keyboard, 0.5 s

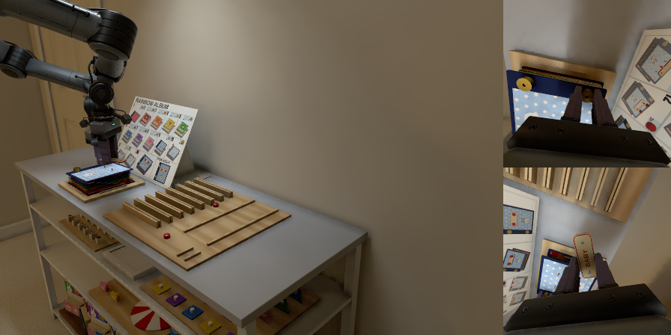R -460 405 1236, 0 100 0, -25 0 -97, 30. L -564 487 1447, 0 100 0, 69 0 72, 22. Base. Camera 555, 0 34 94, 100 1 0

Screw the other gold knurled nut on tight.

R> x3 L> e15 x4
